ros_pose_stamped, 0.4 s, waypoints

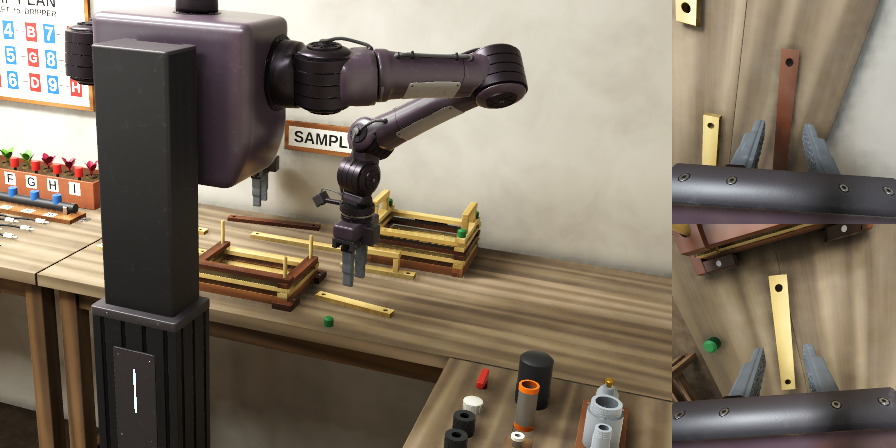R 266 -229 867, 0 0 -100, 99 -13 0, 41. L 635 156 866, 0 0 -100, 99 14 0, 41. Base. Camera -1244 -744 1535, 89 33 -33, 36 -93 4
right_pose: {position: {x: 0.2657, y: -0.2292, z: 0.8667}, orientation: {x: 0.753, y: 0.658, z: 0.001, w: 0.000}}
right_gripper: {position: 0.0408}
left_pose: {position: {x: 0.6349, y: 0.1564, z: 0.8659}, orientation: {x: -0.654, y: -0.757, z: 0.000, w: 0.000}}
left_gripper: {position: 0.0408}
base: {forward: 0.0000, left: 0.0000, turn_left: 0.000}

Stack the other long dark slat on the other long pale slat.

right_pose: {position: {x: 0.2655, y: -0.2296, z: 0.8423}, orientation: {x: 0.753, y: 0.658, z: 0.001, w: 0.000}}
left_pose: {position: {x: 0.6350, y: 0.1564, z: 0.8419}, orientation: {x: -0.654, y: -0.757, z: -0.001, w: 0.000}}
base: {forward: -0.0002, left: 0.0001, turn_left: 0.000}
